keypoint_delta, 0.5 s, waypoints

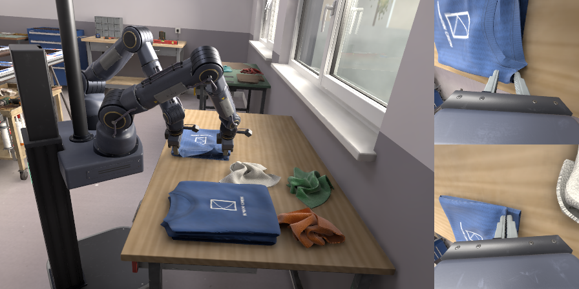R 76 586 1223, 0 89 46, 7 46 -89, 3. L -143 586 1230, 1 89 46, -8 46 -89, 33. Base. Camera 1421, 3 41 91, 100 -7 0

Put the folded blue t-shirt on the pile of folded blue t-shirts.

R498487499500519482500525396 L500487497499510424496533455 B500500500
